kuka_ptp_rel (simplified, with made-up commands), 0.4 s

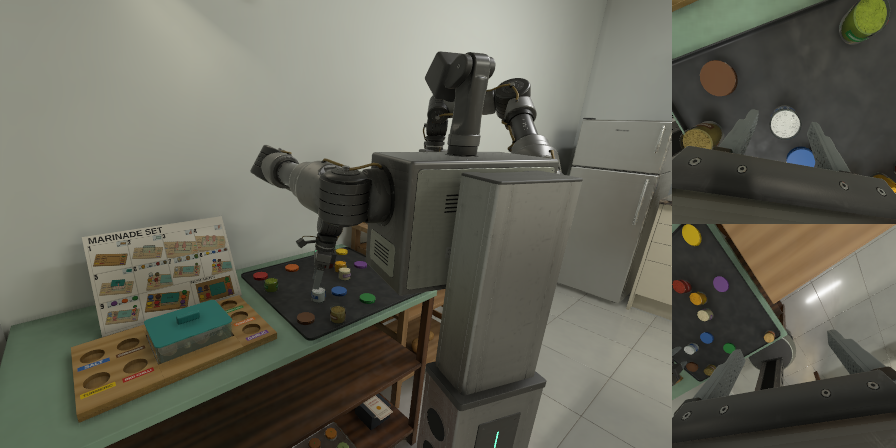R joints 133 25 -129 88 -75 39 145, 561 -281 1178, 0 0 -100, 0 -100 0, 110. L joints 95 18 -122 113 -72 -9 79, 452 211 865, 4 21 -98, 97 -24 -1, 66. Torso joints 763. Base. Camera -564 490 1402, 90 -31 -30, -31 -95 3

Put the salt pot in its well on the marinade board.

R: PTP_REL {A1 -0.48, A2 0.46, A3 -0.16, A4 0.44, A5 0.63, A6 -0.59, A7 0.29}
L: PTP_REL {A1 -0.84, A2 -1.48, A3 -0.24, A4 -1.52, A5 0.19, A6 -0.26, A7 -0.27}
SET_torso({t1 5.2})
